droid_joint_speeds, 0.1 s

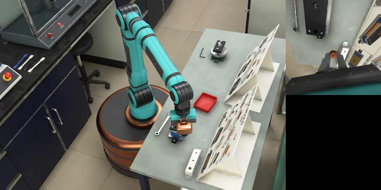R joints 25 -1 106 -5 66 27, 611 -272 113, 11 -14 -98, 77 64 0, 22. Camera 1250 -1071 1370, -53 49 -69, 75 64 -13

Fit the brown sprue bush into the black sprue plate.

[-0.15, -0.40, 0.39, 0.08, 0.01, -0.19, 0.91]
